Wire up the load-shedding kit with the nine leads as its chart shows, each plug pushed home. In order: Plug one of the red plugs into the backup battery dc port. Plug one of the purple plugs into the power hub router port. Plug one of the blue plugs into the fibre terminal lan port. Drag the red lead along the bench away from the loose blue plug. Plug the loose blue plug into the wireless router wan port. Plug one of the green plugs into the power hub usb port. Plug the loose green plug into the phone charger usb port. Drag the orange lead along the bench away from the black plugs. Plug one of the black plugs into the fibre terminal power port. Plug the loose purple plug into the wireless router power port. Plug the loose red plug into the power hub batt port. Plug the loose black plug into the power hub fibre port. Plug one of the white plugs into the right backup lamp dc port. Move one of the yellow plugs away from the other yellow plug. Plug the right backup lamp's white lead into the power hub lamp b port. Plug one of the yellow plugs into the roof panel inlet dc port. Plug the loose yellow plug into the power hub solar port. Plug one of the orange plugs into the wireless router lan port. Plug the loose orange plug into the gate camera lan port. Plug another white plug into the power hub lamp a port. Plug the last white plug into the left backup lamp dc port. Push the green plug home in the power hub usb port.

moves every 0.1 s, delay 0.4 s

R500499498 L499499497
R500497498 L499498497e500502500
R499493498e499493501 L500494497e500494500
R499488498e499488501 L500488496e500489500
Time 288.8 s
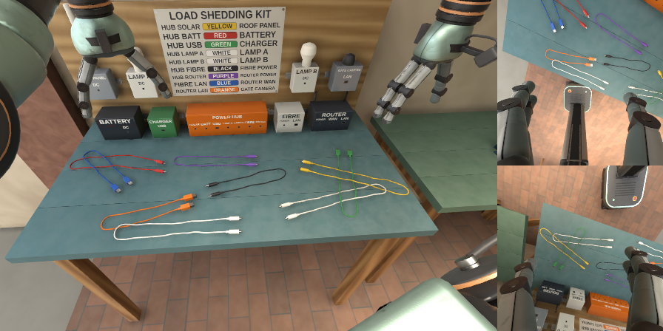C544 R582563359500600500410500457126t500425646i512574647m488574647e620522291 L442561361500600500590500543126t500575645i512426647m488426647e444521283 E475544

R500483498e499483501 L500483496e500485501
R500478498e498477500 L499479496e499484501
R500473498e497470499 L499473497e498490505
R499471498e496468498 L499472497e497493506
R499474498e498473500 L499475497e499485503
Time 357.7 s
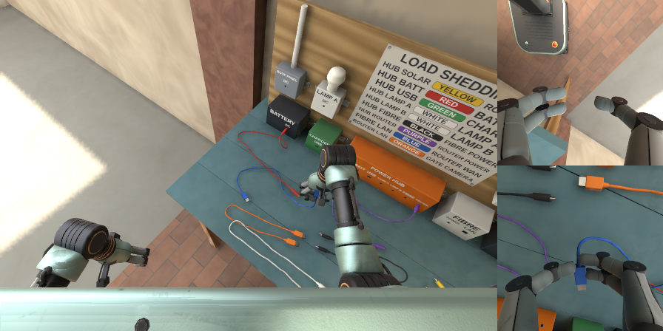C558 R557687334499600498403500526007t500486630i512506630m488513631e558627255 L417685286500600500400500501037t500527630i512474631m488474630e399610209 E500558

B489440437
B490445442
B492454451
B494464462
B496475474
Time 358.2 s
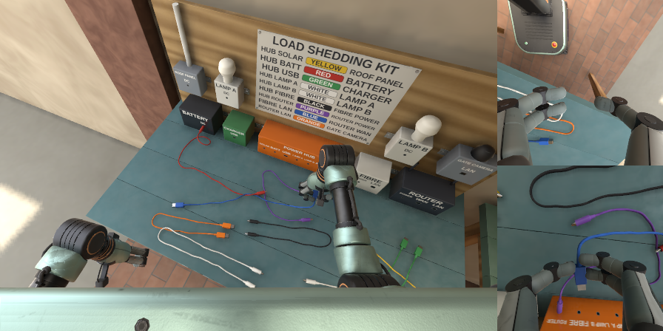C558 R556687334499600498403500526007t500486630i512506630m488513631e556627256 L416684286500600500400500501037t500527630i512474631m488474630e398610210 E500558

B498486485
hold
hold
hold
hold
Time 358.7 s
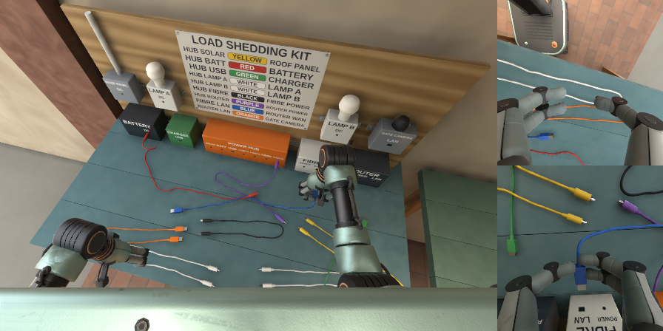C558 R555687335499600498403499526007t500485630i512506630m488513631e555627257 L415684287500600500400500501037t500527630i512474631m488474630e397610211 E500558

hold
hold
R503504508
R504510518
R505513526
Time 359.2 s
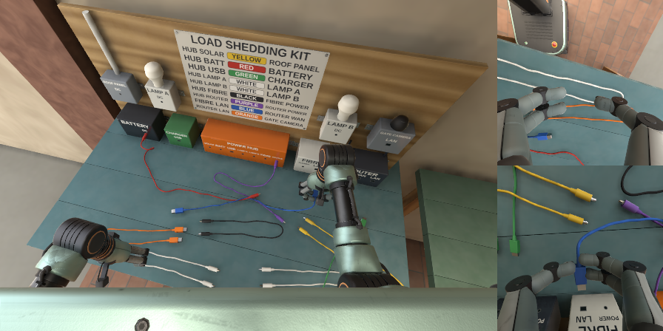C558 R557687335499600498403500526007t500485630i512506630m488513631e557627256 L417685286500600500400500501037t500527630i512474631m488474630e399610210 E500558

R506514527
R506513524
R505510518
R503505509501499500500
hold
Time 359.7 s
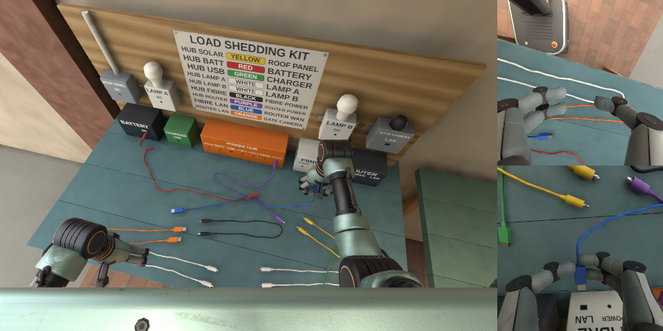C558 R559693344499600497403500526007t500486630i512506630m488513631e559624267 L417685286500600500400500501037t500527630i512474631m488474630e399610210 E500558

hold
hold
hold
hold
R502499506500502500500
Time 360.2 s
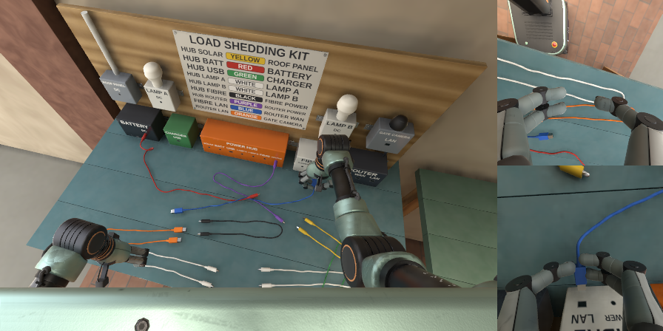C558 R560696349499600498403500525007t500486630i512506630m488513631e560622272 L416685286500600500400500501037t500527630i512474631m488474630e399610210 E500558

R504498513500503501500
R505497515500503501500
R504498513
R503498509500502500500
R502499504
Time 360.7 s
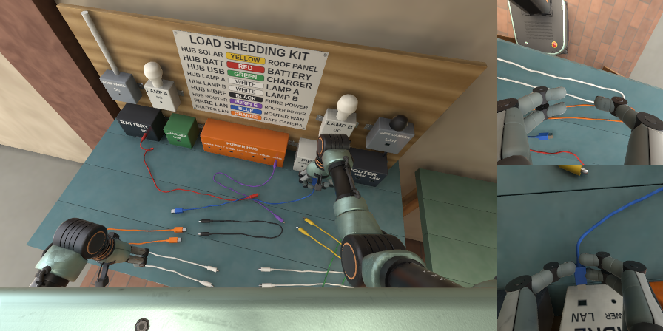C558 R560695352499600498404500527007t500486630i512506630m488513631e561621276 L416685286500600500400500501037t500527630i512474631m488474630e399610210 E500558

R501501502
R501501502
R502500503
R502498504
R503498506501499500500
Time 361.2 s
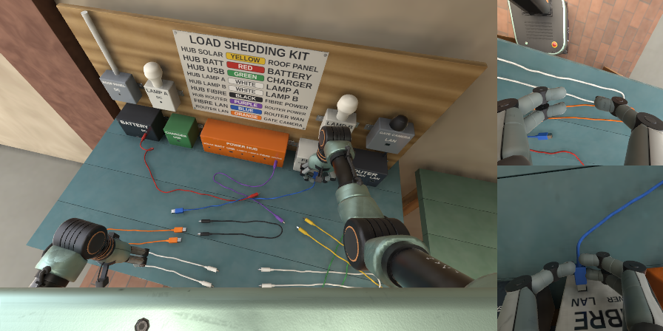C558 R561696356499600498404499530007t500486630i512506630m488513631e562618281 L416685286500600500400500501037t500527630i512474631m488474630e399610210 E500558

R504498508
R504497511501499500500
R504497512500498500500
R505496514
R506496516
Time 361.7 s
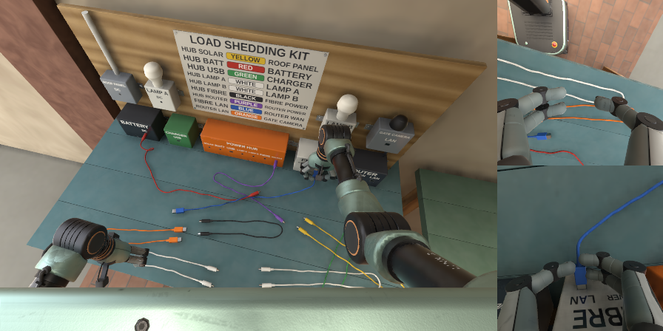C558 R562696359499600498404499529007t500485630i512506630m488513631e562616284 L417685287500600500400500501037t500527630i512474631m488474630e399610211 E500558

R505498513501499500500
hold
hold
hold
R503498504
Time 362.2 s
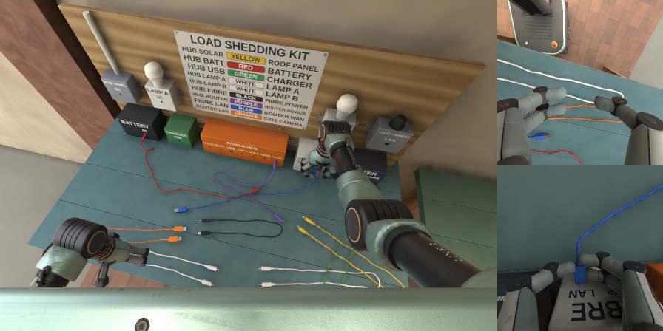C558 R563696362498600496404499526007t500485630i512506630m488513631e563613289 L417685287500600500400500501037t500527630i512474631m488474630e399610212 E500558

R501499497
R501499496
L501499500
hold
hold
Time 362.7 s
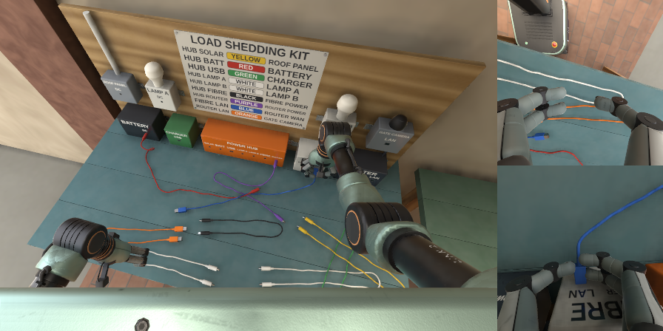C558 R563696360499600498403499526007t500485630i512506630m488513631e562615285 L417685287500600500400500501037t500527630i512474631m488474630e399610211 E500558

hold
hold
hold
hold
Rt500521485 L501499500500499500500t500499500i500501500
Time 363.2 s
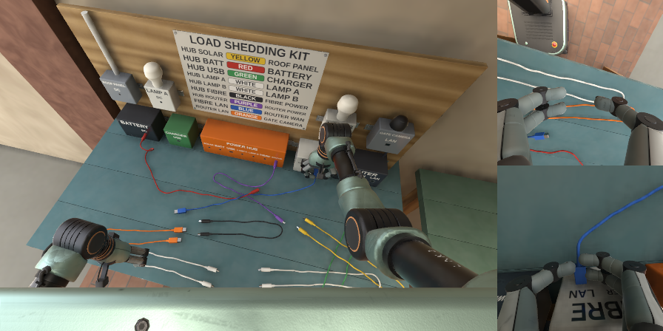C558 R562695360499600498403499526007t500485630i512506630m488513631e562615284 L416685286500600500400500501037t500527630i512474631m488474630e399610210 E500558

R501500498t500518488i500487492m500486491 L501500508500492500500t500495500i500505500m500505501
Rt500506494i500501497m500497496 L500501518500484500500
Rt500492499i500514500m500509499 L500501530500475500500t500500499i500501500m500501500
R500498497t500487501i500518501m500513500 L500502538500468500500t500496498i500504498m500503498
R498489493t500485502i500518501m500513500 L500502543500464501500t500499500i500501500m500501500
R497480486499500500500t500492502i500510501m500507501 L500502544500464501500t500498499i500504499m500504499
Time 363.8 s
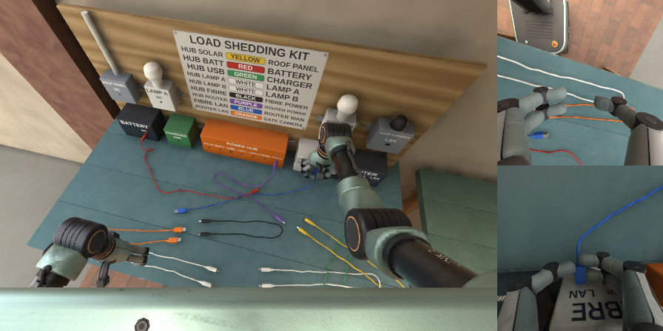C558 R562695360499600498403499526007t500485630i512506630m488513631e562615284 L417685289500600500400500493031t500525630i512477631m488476631e401613213 E500558

R494480470495500501500t500498500i500504500m500502500 L500502544501463501500t500493497i500508497m500509497
R492484456492500502500t500501499 L500503543501463500500t500500501i500499500m500500501
R496489448493499502500 L500502543500464500500m500497501
R504491445495497501500 L499502544500464501500
R516495445498495500500 L500502543501464501500i500498501
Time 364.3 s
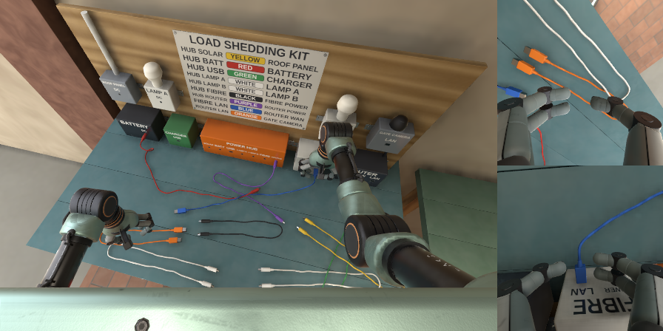C558 R562690355499600497403499526038t500471630i512526630m488527631e561620277 L416686310500600500421500438024t500522628i512481630m488480630e412623233 E500558

R525497446501494500500 L500502540501466500500
R529498447503493500500 L500501531501473500500
R530498446503493499500 L501500521501481501500
R530499445503493499500 L501499511500490501500
R529499447504493500500
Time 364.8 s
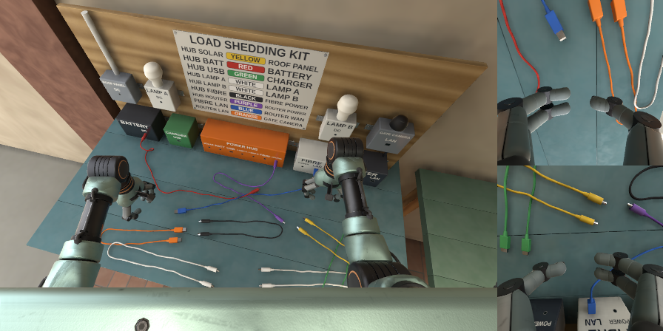C558 R564686329498599489402500521037t500473629i512526630m488527630e566628252 L416689333500600500476500403026t500522630i512479630m488479630e420625256 E500558

R529498448504493500500 L500499499
R528498450504493500500 L500500498501500500500
R522498459503494500500
R517498469502496500500
R508499484
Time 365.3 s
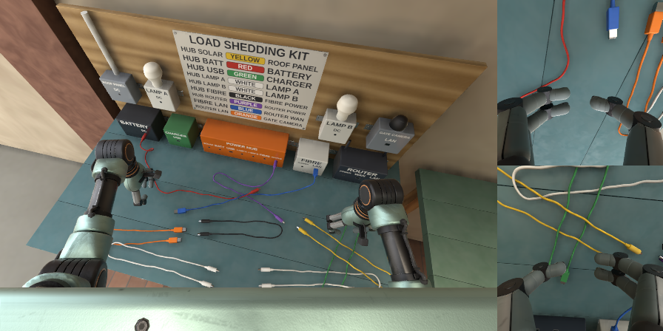C558 R579685301499600496400500509037t500473629i512526630m488527630e588623221 L416689341500600499499499400026t500522630i512479630m488479630e422623262 E500558

hold
L499499500
hold
hold
hold
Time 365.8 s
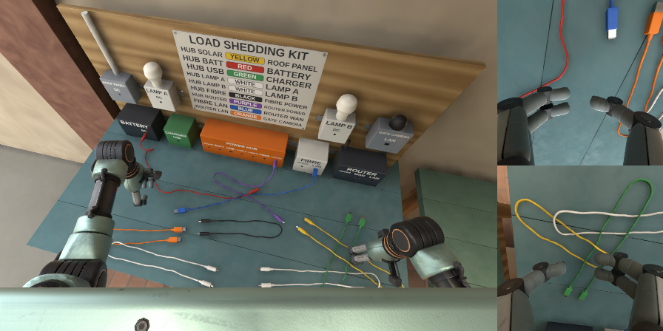C558 R587685286500600500400500501037t500473629i512526630m488526630e604610210 L416689342499600500499500400026t500522630i512479630m488479630e421624263 E500558

R501499498
hold
hold
hold
B498499495
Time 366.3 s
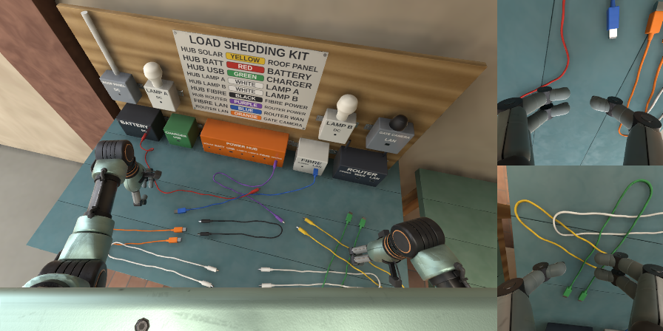C558 R587685286500600500400500501037t500473629i512526630m488526630e604610209 L416689342500600500499500400026t500522630i512479630m488479630e421623262 E500558

B494494482
B488487463
B483482448
B479479440
B479480441
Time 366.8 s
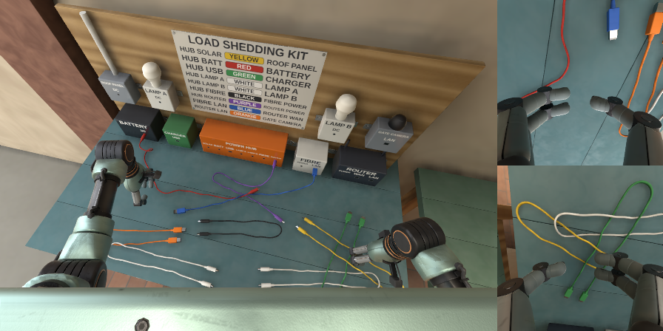C558 R588684285500600500400500501037t500473629i512526630m488526630e605610209 L416689341500600500499500400026t500522630i512479630m488479630e422623261 E500558

B482483449
B488489465
B495495483
hold
R497499502
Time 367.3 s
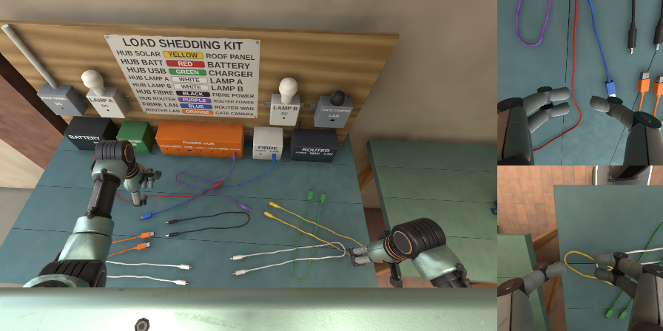C558 R586685286499600500400499501037t500473629i512526630m488526630e602610210 L415688342499600500499500400026t500522630i512479630m488479630e419624263 E500558

hold
hold
hold
hold
hold
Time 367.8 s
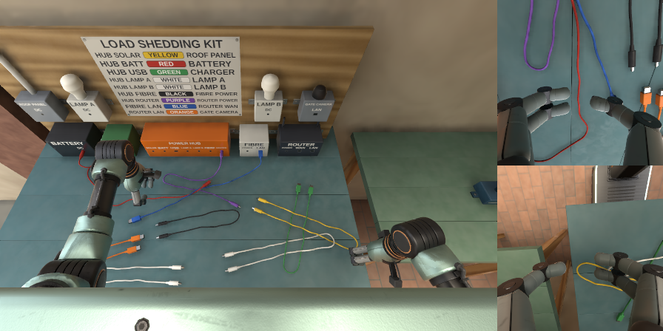C558 R588684285500600500400500501037t500473629i512526630m488526630e605610208 L416689341500600500499500400026t500522630i512479630m488479630e422623262 E500558

hold
hold
hold
L500507499500501500500t500497499i500501500m500501500
L499515499500503500500t500491496i500507498m500506498
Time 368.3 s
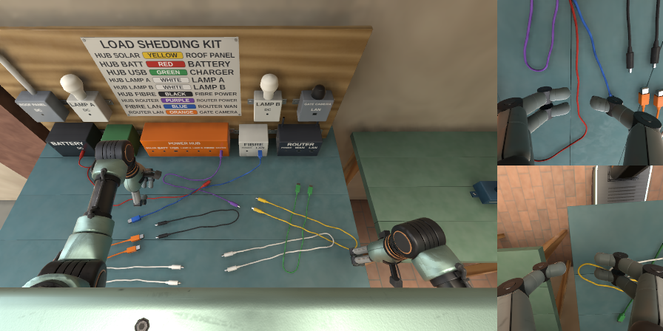C558 R587685286500600500400500501037t500473629i512526630m488526630e604610210 L416689342499600500499500400026t500522630i512479630m488479630e421623263 E500558

L498519500500504500500t500497499i500502499m500501499
L498519502500503500500t500492496i500507497m500507497
L498518501500502500500t500502502i500500501m500501501
L499515500501502500500t500498500i500504500m500503500
L500512499t500504503i500498502m500499502
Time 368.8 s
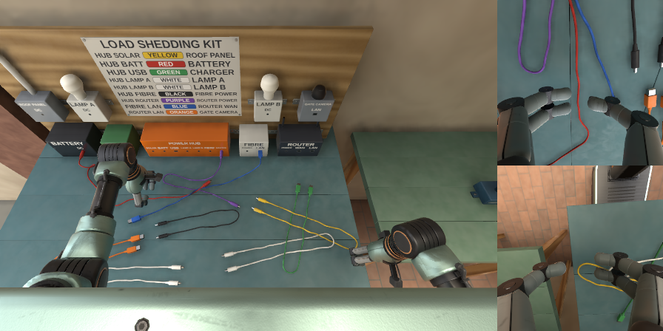C558 R587685285500600500400500501037t500473629i512526630m488526630e604610209 L415694342500600500496500400017t500516627i512483629m488482629e422623264 E500558

L500510499
L500509499
L500508499
hold
L500502499
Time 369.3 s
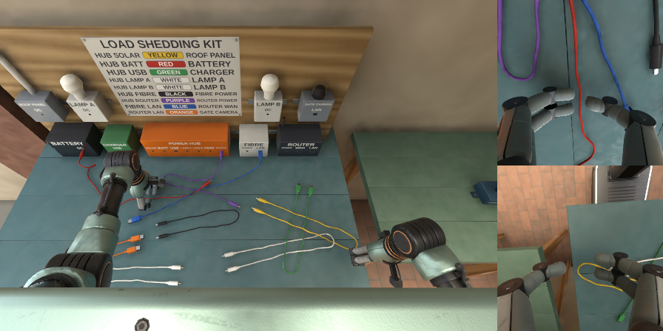C558 R587685285500600500400500501037t500473629i512526630m488526630e604610209 L415702342500600500493500400016t500517629i512484630m488484630e424623266 E500558

Lm500499501
hold
Lt500495501i500503501m500503501
Li500504501m500504501
Li500504500m500505500
Lt500497500i500505500m500505500
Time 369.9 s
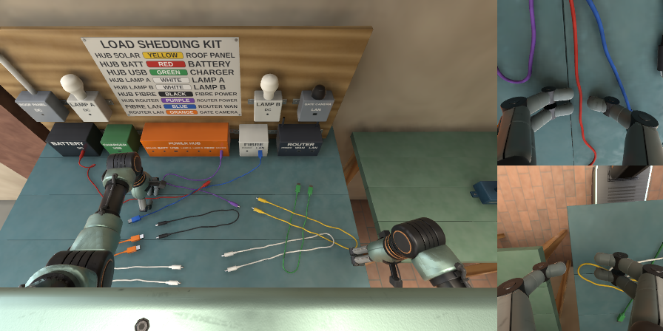C558 R587685286500600500400500501037t500473629i512526630m488526630e604610210 L415704343500600501493500400017t500518629i512484630m488484630e424623267 E500558

Lt500497500i500505500m500505500
Lm500505500
Lt500497500i500504500m500505500
Lt500497501i500504501m500504501
Lt500497501i500504501m500504501
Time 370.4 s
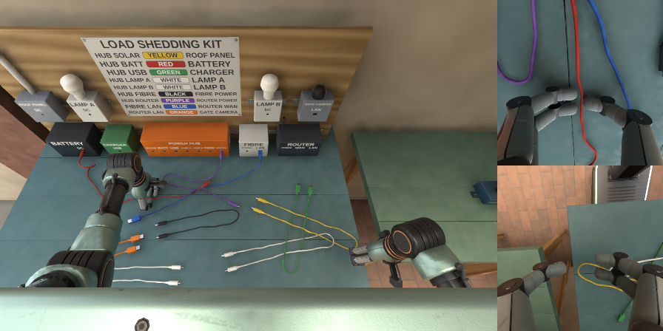C558 R587685286500600500400500501037t500473629i512526630m488526630e604610210 L415704343500600501493501400005t500512629i512490630m488490630e424623267 E500558

Lt500496500i500504500m500505500
Lt500496500i500505500m500505500
Lt500500499i500505500
Lt500496498i500503498m500504498
Lt500488491i500509493m500510493
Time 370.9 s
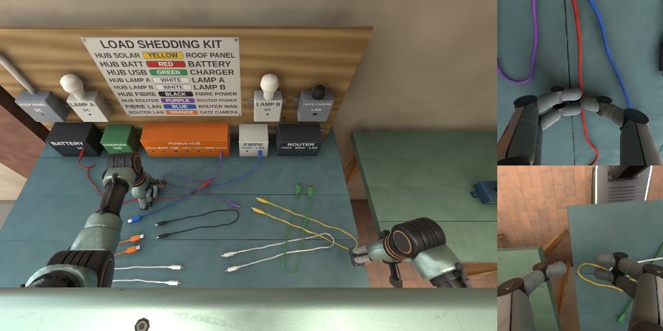C558 R587685286500600500400500501037t500473629i512526630m488526630e604610210 L415704343500600501493501400000t500509630i512494631m488495631e424623267 E500558

Lt500481486i500514489m500515489
Lt500480485i500516489m500516489
L499501497m500516489
L498496498
L495490498
L486490498t500481484
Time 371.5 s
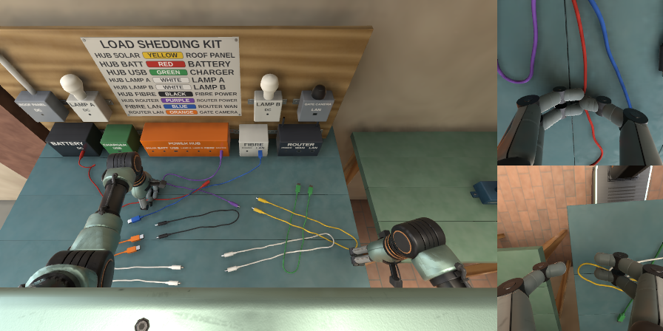C558 R587685286500600500400500501037t500473629i512526630m488526630e604610210 L415704343500600501493501400000t500507629i512497630m488497630e424623267 E500558

L477493498m500517488
L472497498
L471498499
L471500500
L470500500
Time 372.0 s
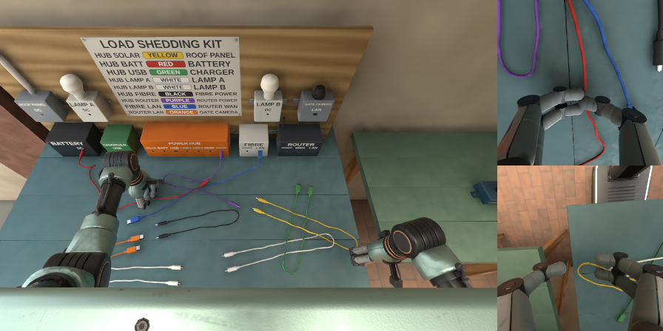C558 R587685285500600500400500501037t500473629i512526630m488526630e604610209 L411701342499600500493500400000t500507630i512497630m488497631e420622266 E500558

L471499500
L472499500
L472499500
L471499500
L472499500500500500500
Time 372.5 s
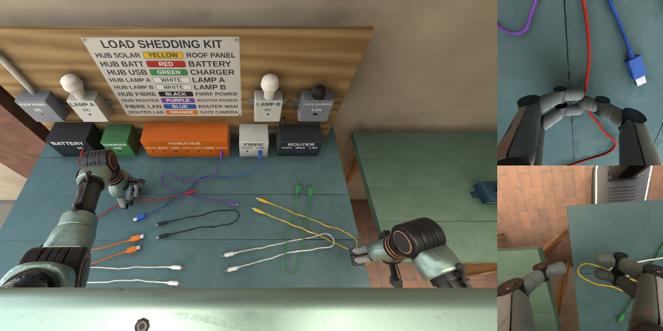C558 R588685285500600500400500501037t500473629i512526630m488526630e604610209 L396701342500600500493500400000t500507630i512497630m488497631e412618269 E500558

L471499500
L472499500
L472499500
L474499500
L477499500
